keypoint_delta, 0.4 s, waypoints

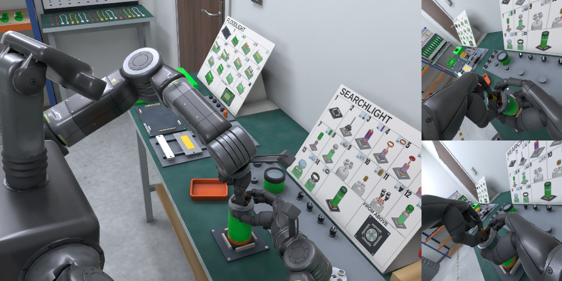R 74 619 707, -80 25 54, 55 -2 83, 49, tips 18 16 124, 28 80 125, 6 80 125, -10 43 56, -22 42 51. L 66 596 714, 1 100 0, -12 0 -99, 4, tips 17 -33 106, 18 -59 108, 7 -45 63, -10 -43 56, -22 -41 51. Base. Camera 1533, 0 53 85, 100 0 0

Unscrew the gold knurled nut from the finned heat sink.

R500506500507502510491504487t500548481i492470492m501475491r500499500l500500500 L501500499513500509483500493t501495497i501506497m500500500r500500500l501500501 B500500500
